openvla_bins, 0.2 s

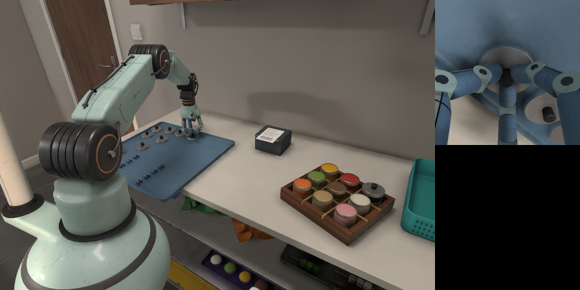R -119 -55 1281, 5 87 50, -97 -7 23, 10, tips 0 -15 145, 11 6 145, -11 6 145. Base. Camera 605, -6 -87 -49

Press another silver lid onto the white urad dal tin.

128 117 120 128 128 128 0 128 128 128 127 127 127 129 127 127 128 128 128
